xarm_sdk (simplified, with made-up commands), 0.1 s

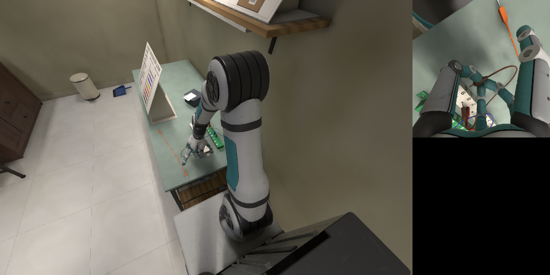R 461 8 44, -2 16 -99, 99 12 0, 8, tips 0 -11 132, 93 -30 143, 7 10 132, -7 10 132, -93 -30 143. Base. Head -25 51. Camera 11 154 780, 57 -27 -78, -42 -91 0
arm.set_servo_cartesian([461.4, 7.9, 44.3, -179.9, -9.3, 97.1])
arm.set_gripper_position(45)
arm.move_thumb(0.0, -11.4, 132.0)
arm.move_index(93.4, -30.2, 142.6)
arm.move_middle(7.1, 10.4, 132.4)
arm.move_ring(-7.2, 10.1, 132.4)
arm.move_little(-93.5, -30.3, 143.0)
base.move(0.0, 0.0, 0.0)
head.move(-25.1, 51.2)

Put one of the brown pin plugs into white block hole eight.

arm.set_servo_cartesian([463.8, 25.2, 51.2, -179.9, -4.0, 87.7])
arm.set_gripper_position(0)
arm.move_thumb(0.0, -9.5, 130.6)
arm.move_index(95.6, -31.3, 141.6)
arm.move_middle(6.1, 7.5, 130.4)
arm.move_ring(-6.2, 8.1, 130.4)
arm.move_little(-95.0, -30.9, 142.0)
